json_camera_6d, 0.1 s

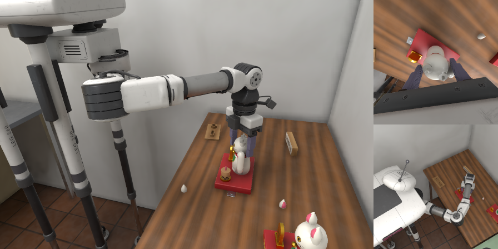R 170 69 746, 4 89 46, 46 39 -79, 68. Base. Camera 531, -4 -88 -47
{"arm": {"position": [0.170, 0.069, 0.746], "rotation": [0.885, -0.249, 0.393, 0.463, 0.392, -0.795], "gripper": 0.068}, "base": [0.000, 0.000, 0.000]}

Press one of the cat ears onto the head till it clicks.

{"arm": {"position": [0.170, 0.066, 0.745], "rotation": [0.885, -0.249, 0.393, 0.463, 0.391, -0.795], "gripper": 0.068}, "base": [0.000, 0.000, 0.000]}
